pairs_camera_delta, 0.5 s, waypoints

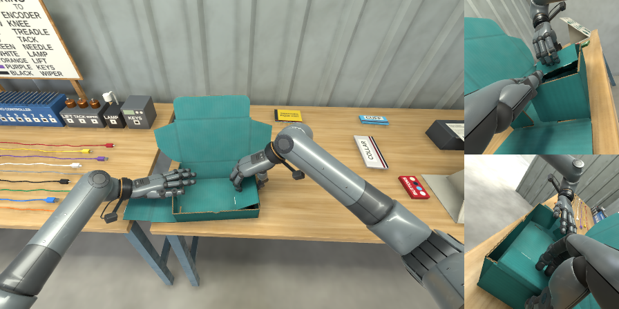R 51 99 678, -5 67 74, -100 -1 -6, 43, tips 16 15 124, 26 74 125, 6 75 124, -15 69 121. L -193 148 700, 42 59 69, -77 63 -6, 28, tips 60 -102 74, 33 -140 100, 6 -152 102, -22 -145 96. Base. Head 0 46. Camera 626, 0 -70 -72

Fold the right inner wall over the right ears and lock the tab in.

R: position x=+1 y=+3 z=+3 rotation rx=-0.5 ry=+0.5 rz=-0.4 grip=-15 thumb thumb_x=+1 thumb_y=+13 thumb_z=-1 index index_x=-1 index_y=-5 index_z=+0 middle middle_x=+0 middle_y=-2 middle_z=+0 ring ring_x=+0 ring_y=-1 ring_z=+0 | L: position x=+1 y=+20 z=-1 rotation rx=-1.3 ry=-0.1 rz=+0.6 grip=+1 thumb thumb_x=+0 thumb_y=+0 thumb_z=+0 index index_x=+0 index_y=+0 index_z=+0 middle middle_x=+0 middle_y=+0 middle_z=+0 ring ring_x=+0 ring_y=+3 ring_z=+4
